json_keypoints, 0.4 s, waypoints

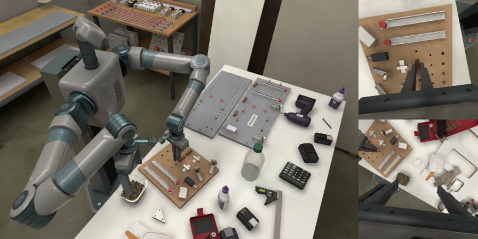R 424 -399 1164, 0 0 -100, 18 -98 0, 122. L 474 -69 874, 0 0 -100, -90 44 0, 13. Base. Camera 750 -828 1971, -23 67 -71, 95 30 -2
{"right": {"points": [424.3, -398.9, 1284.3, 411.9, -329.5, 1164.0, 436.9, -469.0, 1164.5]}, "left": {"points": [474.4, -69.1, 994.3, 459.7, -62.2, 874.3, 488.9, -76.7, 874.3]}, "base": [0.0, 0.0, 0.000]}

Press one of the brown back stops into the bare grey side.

{"right": {"points": [424.5, -398.1, 1284.6, 412.0, -328.8, 1164.4, 437.0, -468.3, 1164.9]}, "left": {"points": [534.6, 77.9, 1004.4, 524.8, 82.2, 884.4, 543.5, 74.5, 884.3]}}
